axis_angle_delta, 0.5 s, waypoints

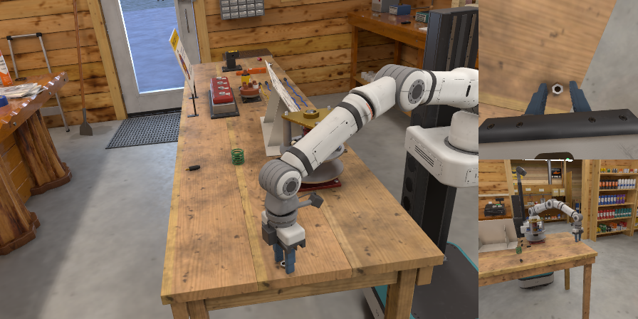R 417 -649 14, 0 0 -100, 91 40 0, 36. Base. Camera 1104 -730 638, -89 0 -45, 5 99 -9

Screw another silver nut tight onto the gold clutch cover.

position: 0.0 0.0 0.0; gripper: 0.0
base: 0.0 0.0 0.0
